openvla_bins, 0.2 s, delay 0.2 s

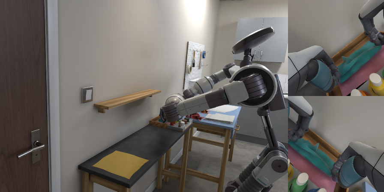R 275 183 2130, -14 97 21, -94 -19 27, 0, tips 21 51 152, 30 65 154, 6 65 154. L 185 211 1964, -13 96 25, 78 25 -57, 0, tips 23 -51 151, 29 -64 152, 6 -59 154. Base. Camera 1437, 6 -98 -19

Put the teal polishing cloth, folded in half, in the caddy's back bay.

128 128 128 128 128 128 71 128 123 129 128 132 128 128 130 128 128 128 128 128 128 128 62 128 131 128 128 126 129 128 123 129 128 128 128
